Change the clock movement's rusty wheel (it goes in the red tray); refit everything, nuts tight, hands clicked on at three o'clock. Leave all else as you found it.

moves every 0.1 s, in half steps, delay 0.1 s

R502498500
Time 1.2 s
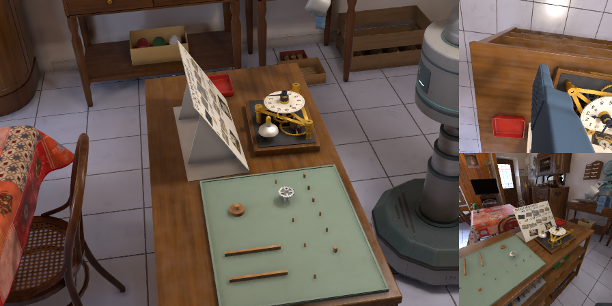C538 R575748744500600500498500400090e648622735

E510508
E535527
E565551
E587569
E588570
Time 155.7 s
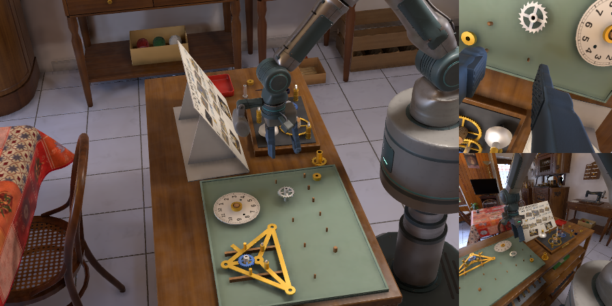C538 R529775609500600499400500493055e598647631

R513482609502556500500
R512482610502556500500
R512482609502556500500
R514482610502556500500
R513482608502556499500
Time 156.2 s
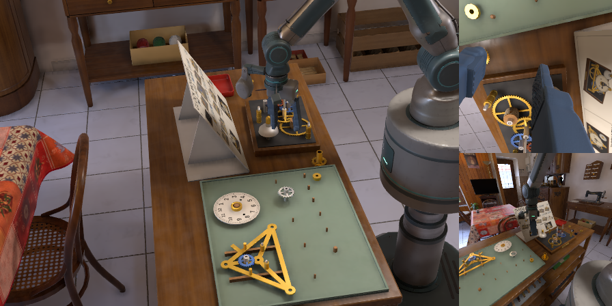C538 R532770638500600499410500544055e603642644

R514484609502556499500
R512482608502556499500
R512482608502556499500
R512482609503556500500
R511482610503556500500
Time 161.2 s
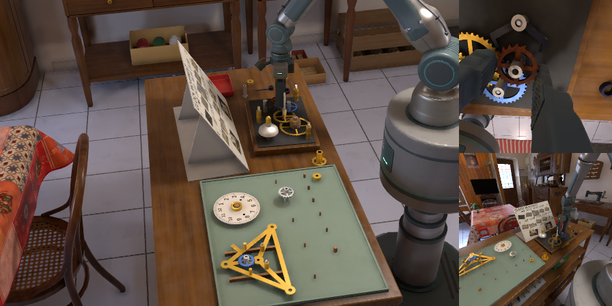C538 R539789703500600500509500600045e596651675

R491432507500480500500
R483442513500460500500
R473466521500438500500
R466488526500422500500
R464502528500416500500
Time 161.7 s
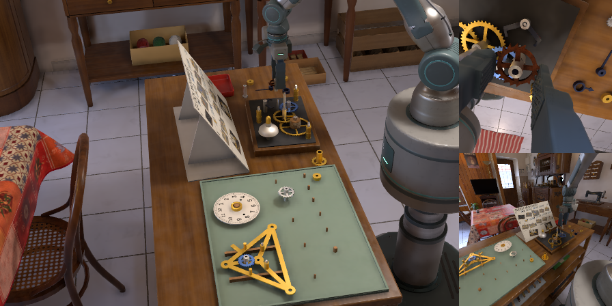C538 R535776706500600500481500598045e599649674

R462504529500414500500
R464502528499414502500
R463502527499414502500
R464502528501414501500
R461500528501414502500
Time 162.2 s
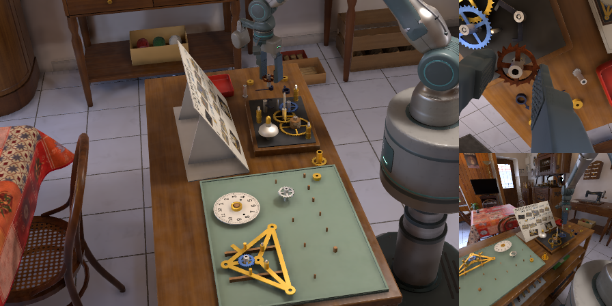C538 R525777714501600499417501555045e592656679

R464500527501414502500
R464502528500414500500
R463502530500412500500
R462502530500412502500
R463502529500414502500
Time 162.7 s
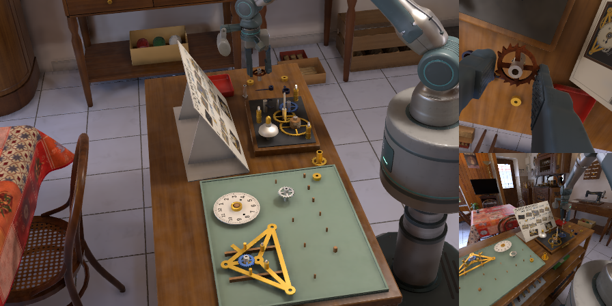C538 R513778723501600500404501470045e585666685

R464500526500414500500
R463500527500414500500
R464502527502414501500
R464502529501414502500
R463500528500414500500
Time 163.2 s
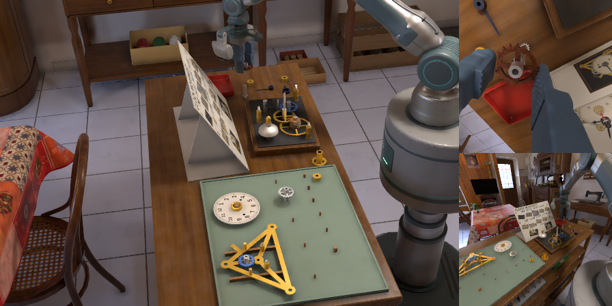C538 R504780730500600500447500415045e579674688

R462502529500414500500
R464502529500412502500
R464502529500412502500
R465502527500416500500
R467506525500422500500
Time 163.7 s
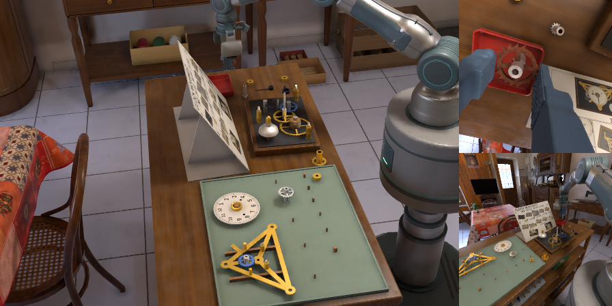C538 R492781739500600500532500405045e572692694

R472512521502434501500
R486524512502460501500
R498532503
R503522497
hold
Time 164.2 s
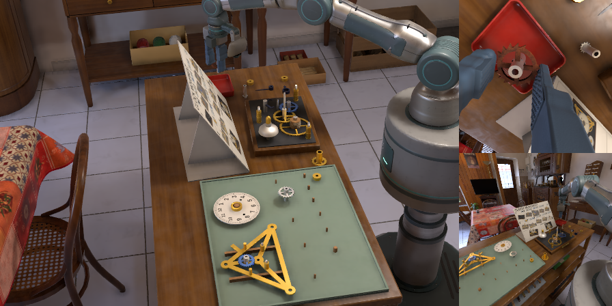C538 R487786743501600500566500425045e568703696

hold
R504496498
hold
hold
hold
R505496497
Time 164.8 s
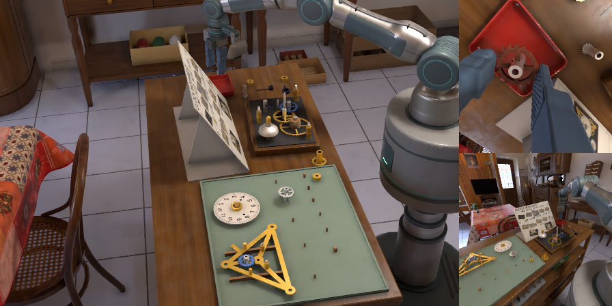C538 R487787743500600500566500425045e568703696

hold
hold
hold
R503514497
R504534495499500502500
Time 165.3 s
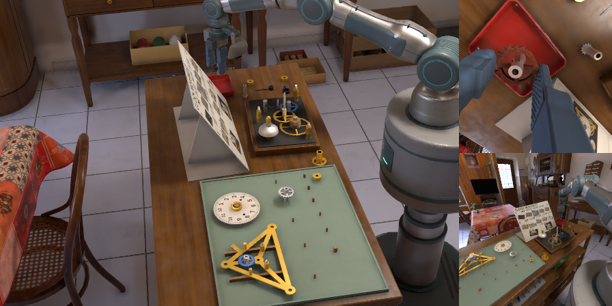C538 R488788743500600500566500425045e569703696

R505550494
R507550495500500503500
R507540495
R503524497
R503518497
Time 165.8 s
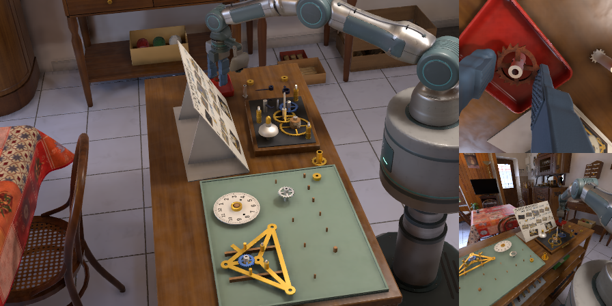C538 R488800742499600500566500425045e568706697

R503514497
R504508498
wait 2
R503498497
R503498497500500500510
R503498497500500500509
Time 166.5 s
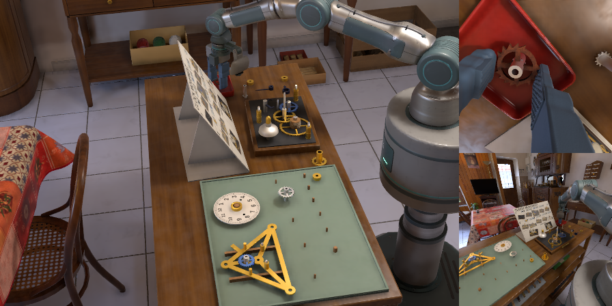C538 R488803742499600500566501425045e568708697

hold
hold
R504492498
R505476497
R507456495
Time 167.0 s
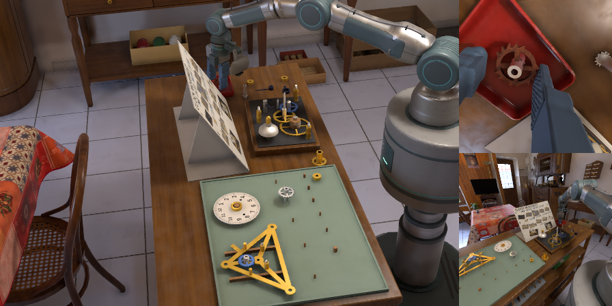C538 R488801742499600500566500425055e568707697

R505432494
R504414495
R504398493500498500500
R509394484
R518410455500492500500
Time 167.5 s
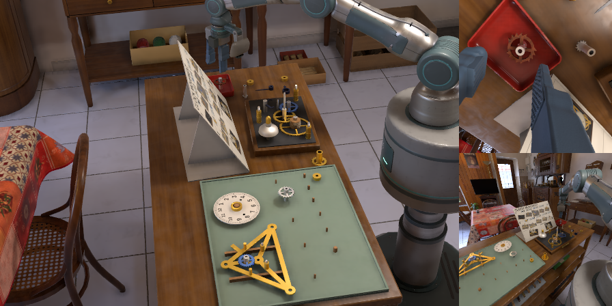C538 R489779740499600500567501425055e571693694

R528434426500486500500
R536464402500482500500
R539488392499482499500
R540500391499482499500
R539500393499480499500
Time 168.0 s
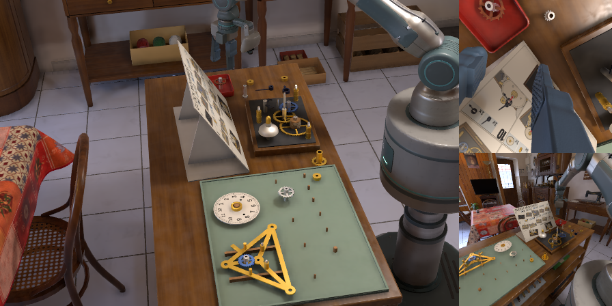C538 R498771716499600500577501436055e579670681

R540498391499480498500
R542500390499480498500
R540500391500480500500
R541500392500480500500
R540498392499480498500
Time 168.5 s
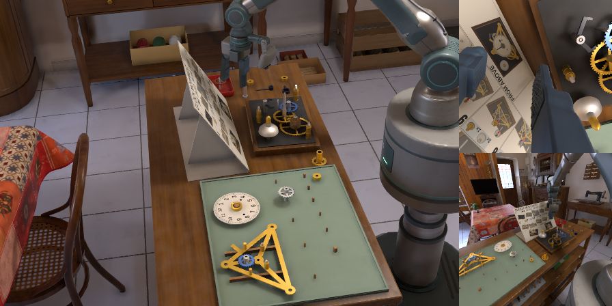C538 R508772688499600500588501452055e587656666

R540500391499480498500
R539500391499482498500
R540500391499482498500
R539500392498480501500
R539500393498480501500
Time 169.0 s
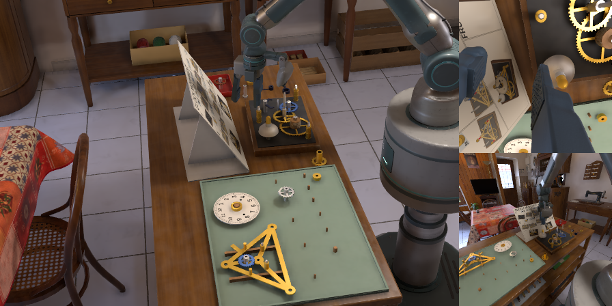C538 R517772662500600500594501466055e592650655

R540500392499480498500
R539500393499480498500
R539500393498482499500
R540500393498482500500
R540500393498480500500
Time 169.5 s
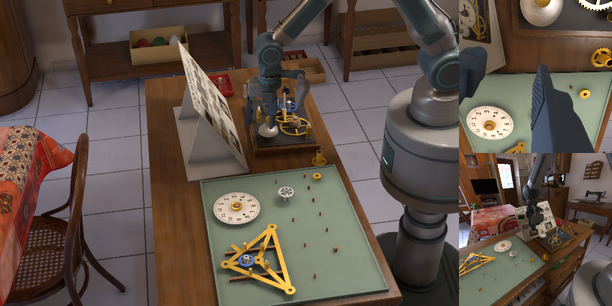C538 R529773630500600500599500486055e599645640

R539500393498480500500
R539500393498480498500
R539500393498480498500
R539500395498480500500
R538506398500482500500
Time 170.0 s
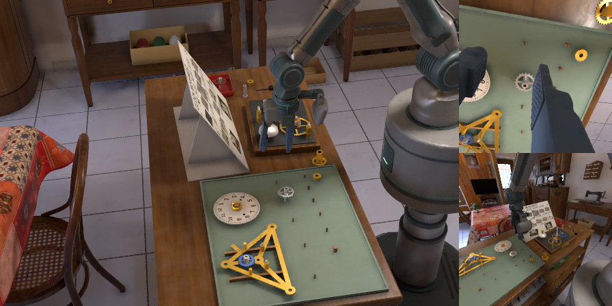C538 R539774602500600500600500504055e604644627

R529524419500486500500
R520546445498490498500
R509550475
R503542494498498500500
R502522502
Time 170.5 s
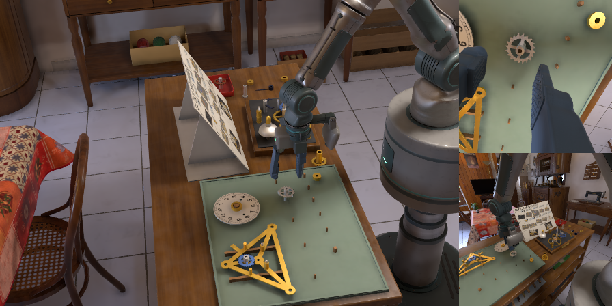C538 R543784589500600501599500512055e600649619

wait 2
R502498502
hold
R501498504
R499498506
hold
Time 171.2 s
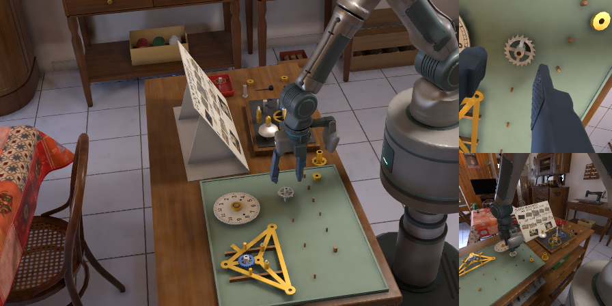C538 R543785589500600500599500512055e599649618

hold
hold
R502508500500506500500
R502522498500512500500
R501534494500518500500
R500538494498520502500
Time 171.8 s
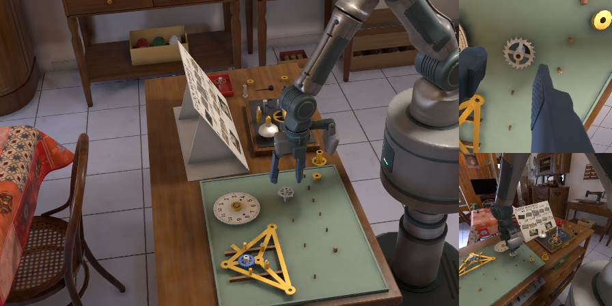C538 R543789589500600501600500506055e596652617

R502542496498514502500
R502540498500508500500
R500538500500504500500
R500530500
R500516502
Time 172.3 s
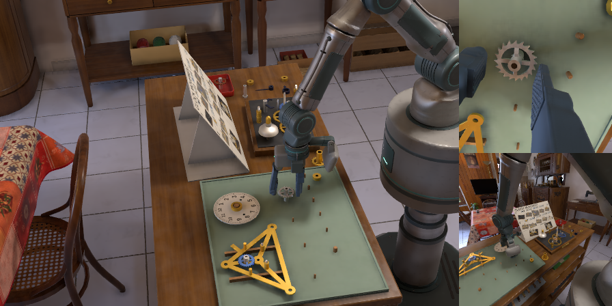C538 R543800588500600500600500497055e590658613

R498504502
hold
hold
hold
R502498502500500500460
R502498502500500500460
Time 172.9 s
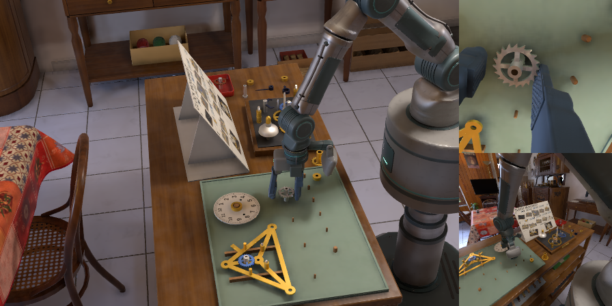C538 R542802588500600500600500497055e590659613

R502498502500500500460
R502496502500500500460
R502496502500500500490
R502496502500500500490
R502498502500500500490
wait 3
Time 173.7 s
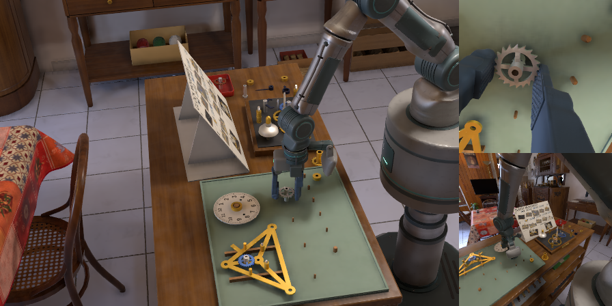C538 R542802588500600500600500497045e590659613

hold
hold
R502496502
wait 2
R502476500
R502452502500502500500
R502434514500514502500
R501430528500530500500
R499446546500552500500
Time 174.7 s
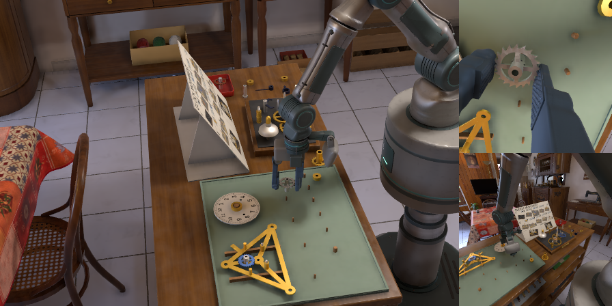C538 R542792589500600500599500490045e594654616

R499468563500572500500
R500478570500582500500
R500478572500584500500
R501478570500582500500
R501480571503582500500
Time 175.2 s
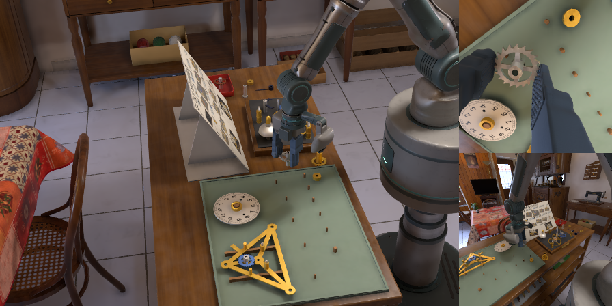C538 R542784608500600499565499424045e600646629

R499478572503582500500
R500478573500584500500
R500478572500584500500
R501480570502582500500
R498478570502582500500
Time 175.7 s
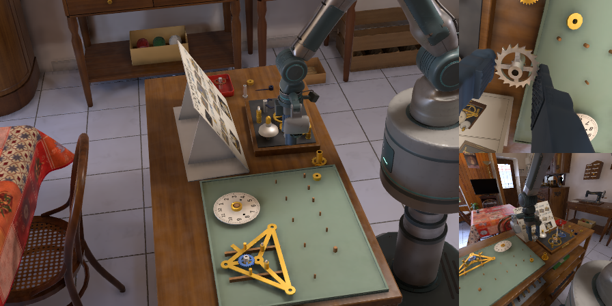C538 R541779627500600500493500400045e603643638

R499478570502582500500
R500480572502584500500
R500480571503584501500
R500478570501582502500
R501478570500582500500
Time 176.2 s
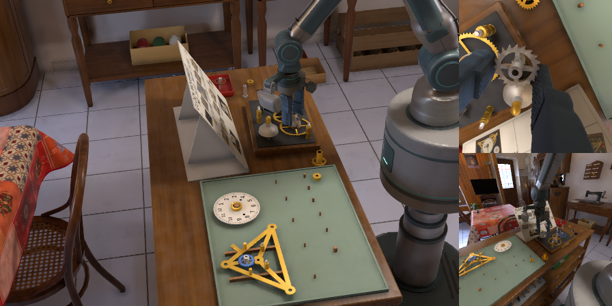C538 R540774644500600500431500428045e606641645

R501478571501584499500
R499478571503584499500
R500478570502582501500
R500480568502582501500
R501480568502582500500
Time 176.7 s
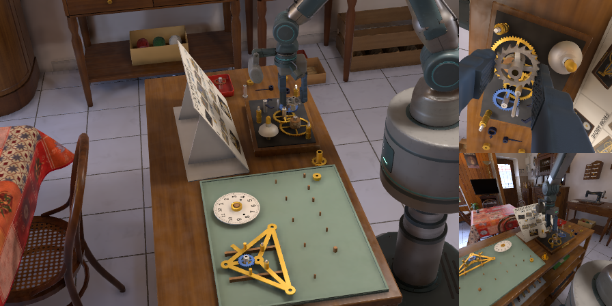C538 R540769662500600499400500497045e609639653

R499480570502584500500
R500478569502584500500
R500478570502582499500
R500478569500582500500
R500480568500584500500
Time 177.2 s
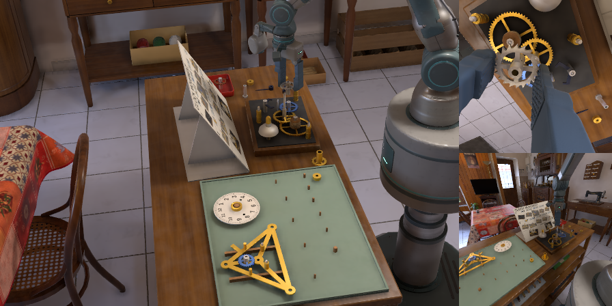C538 R539764681500600500426500567045e610639659

R501480569501584499500
R500482568503582499500
R500492566503580499500
R501508561502574501500
R500540540500550500500
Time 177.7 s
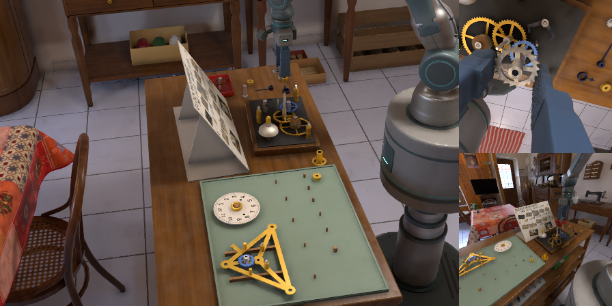C538 R539762701500600500499500600045e609642668

R502566516500522500500
R502566500
R502546496
R502520498
hold
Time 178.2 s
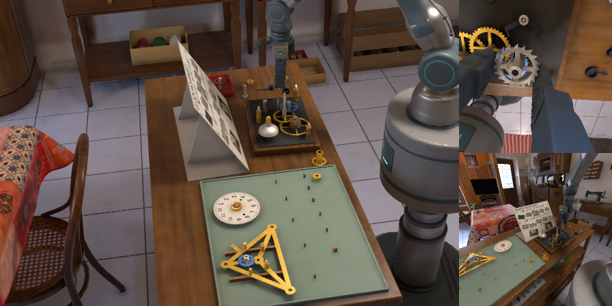C538 R539775703500600500509500600045e602647673

hold
hold
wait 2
R501496494
hold
hold
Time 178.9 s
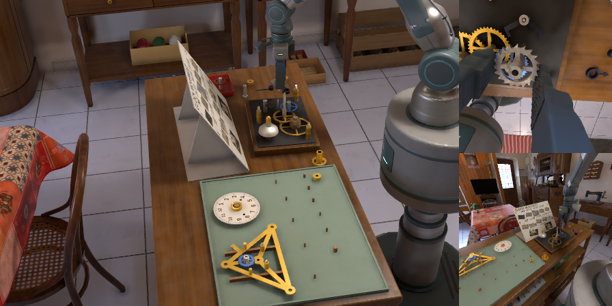C538 R539775703500600500509500600045e602646672

hold
R502512498
R500528498
R500534496
R502528498
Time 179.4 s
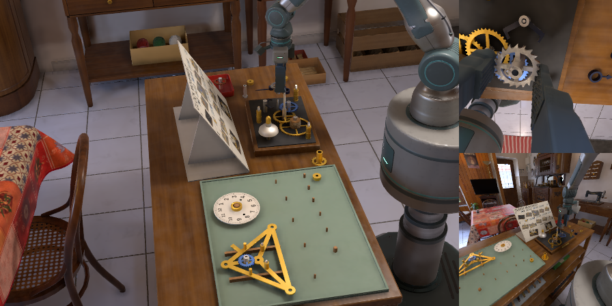C538 R538780703500600499509501600045e599649674

R504520498
R504516498
R502514498
R502512498
R502506498
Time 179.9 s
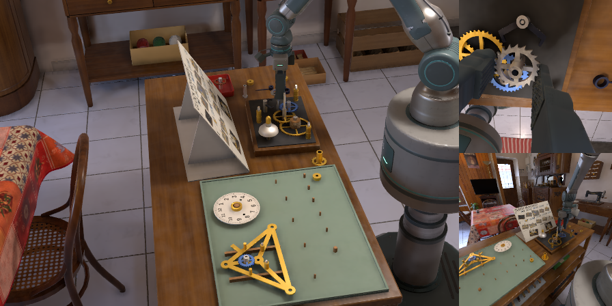C538 R539786703500600499509501600045e597651675

hold
hold
R502512498
R502526498
R502534498
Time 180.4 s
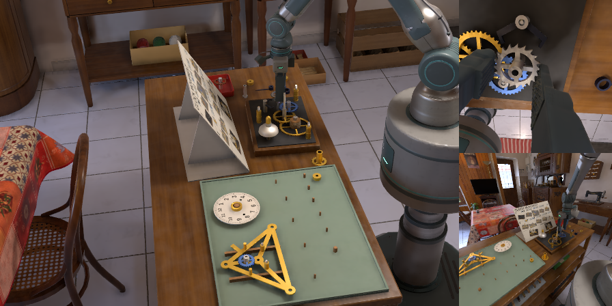C538 R539788703500600500509500600045e596652675

R502532498
R502524498
R502516498
R502506498
hold
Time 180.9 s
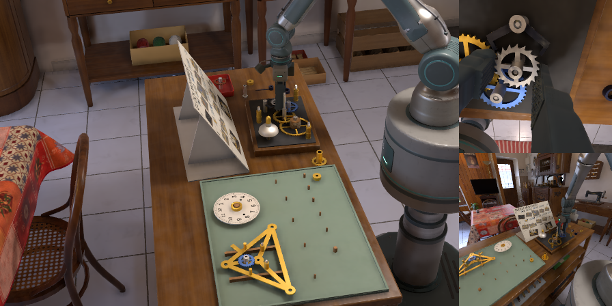C538 R538795703500600499509501600045e592656677

hold
R502500500502500500510
R502500500502500500509
hold
R502500498
R502488498
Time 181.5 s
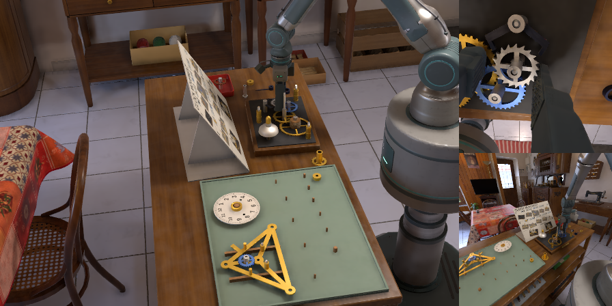C538 R539796703500600500509500600055e591656678

R502470502
R502446504
R502426502
R502410498500498500500
R499398494
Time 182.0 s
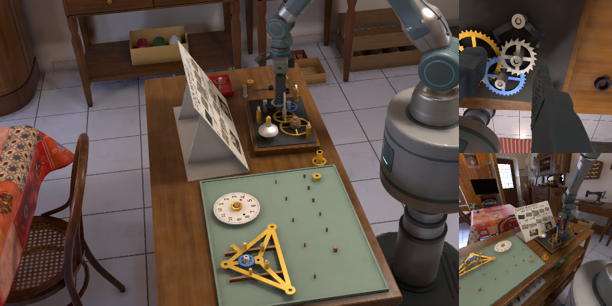C538 R539783703500600500509500600055e599649674

R498404472500486500500
R495424438500470500500
R494454410500454498530
R492486394500446498500
R490506390498442500500
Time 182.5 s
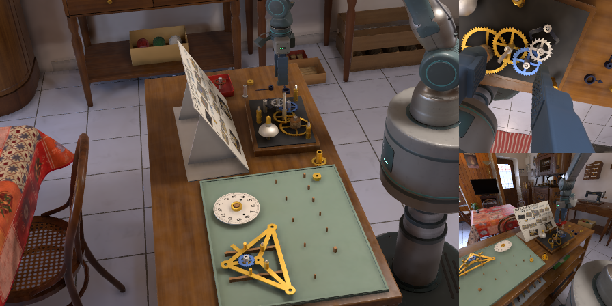C538 R537765690500600500483500599056e607641663

R490510389498442500500
R489510389498442499500
R490510388497442501500
R491510387499442502500
R490510387499442502500
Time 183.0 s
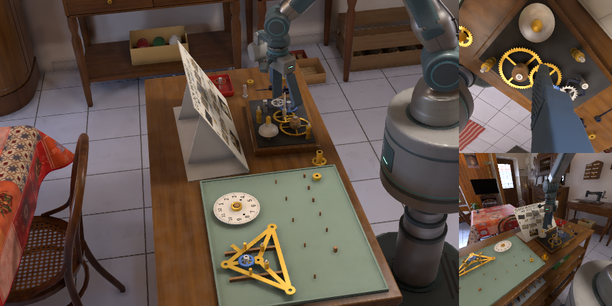C538 R534767663501600500439500579085e606641653

R490512389497442500500
R490512390497442500500
R490510389497442499500
R490510388498442501500
R489510390498442501500
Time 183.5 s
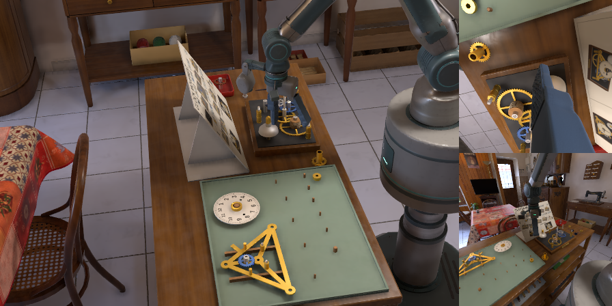C538 R531771630501600501405500532085e601644639

R490510391498442501500
R490510390498442500500
R490510390498442500500
R488510391498442500500
R489510391498442500500
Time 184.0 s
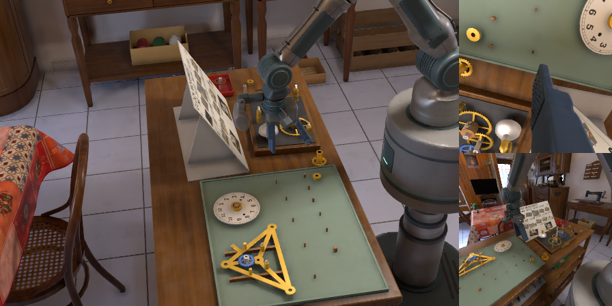C538 R528774601500600501402501479085e596649625

R489510391498442499500
R490510390497442501500
R489510392497444501500
R491510392497444501500
R489510392497442500500
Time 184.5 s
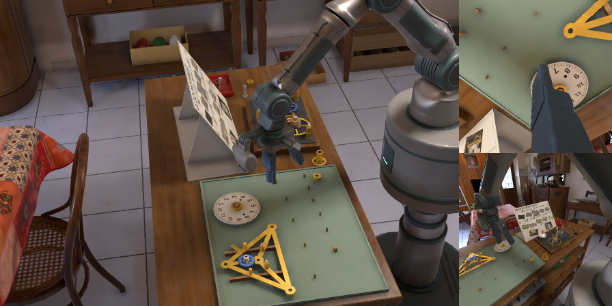C538 R525777571500600501427501432085e592659609

R489508391497442500500
R490508392497442500500
R490510391497442499500
R489510392498444501500
R490508391498444501500
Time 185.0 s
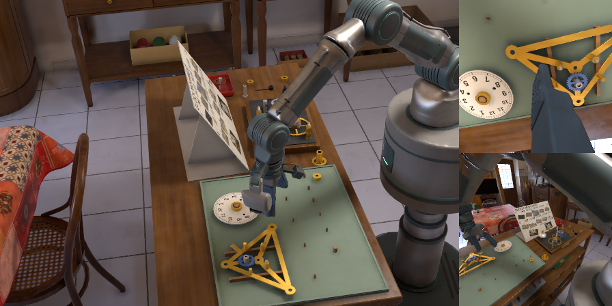C538 R522780542501600501473501404085e588674593

R491510399498446500500
R491516410498452500500
R495524436498466500500
R498532472498484502500
R500528496
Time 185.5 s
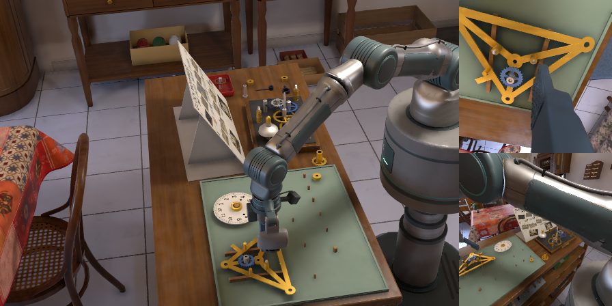C538 R520785520501600501512501401085e585691582

hold
hold
R502496502
hold
hold
hold
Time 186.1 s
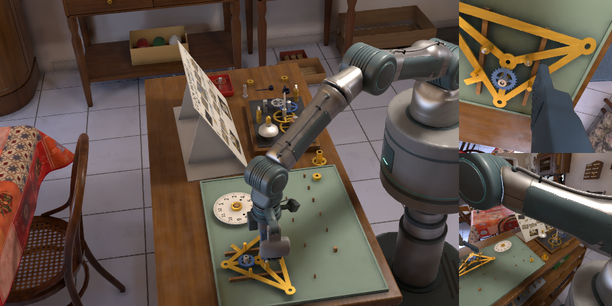C538 R520789519500600501514501401085e585693582

R503496506
hold
hold
hold
R502514502
R501532504
